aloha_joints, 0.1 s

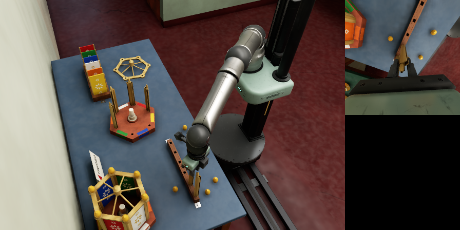R joints -47 63 -9 43 8 74 101, 557 490 156, 0 0 -100, -87 -50 0, 22. Torso joints 515. Camera 852 1023 1202, -23 -60 -76, -93 36 0
[-0.814, 1.105, -0.152, 0.752, 0.139, 1.292, 1.757, 0.20, 0.515]

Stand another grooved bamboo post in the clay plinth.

[-0.814, 1.105, -0.152, 0.752, 0.139, 1.292, 1.757, 0.00, 0.515]
